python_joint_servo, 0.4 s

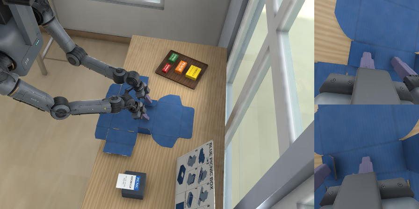R joints 38 -3 -36 47 -10 -51 48, 684 -25 800, 51 9 -85, 0 -99 -11, 0. L joints 29 -11 -10 59 12 -58 2, 683 83 827, 50 -9 -86, 0 -100 10, 0. Torso joints 475. Base. Camera 834 -971 2324, -5 57 -82, 99 16 4
right.servo_j([0.668, -0.048, -0.634, 0.818, -0.180, -0.885, 0.832])
right.gripper.move(0.000)
left.servo_j([0.501, -0.193, -0.175, 1.036, 0.212, -1.021, 0.038])
left.gripper.move(0.000)
torso.move(0.475)
base.move(0.000, 0.000, 0.000)

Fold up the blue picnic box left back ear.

right.servo_j([0.666, -0.050, -0.637, 0.798, -0.178, -0.871, 0.831])
left.servo_j([0.488, -0.197, -0.177, 1.024, 0.211, -0.997, 0.041])
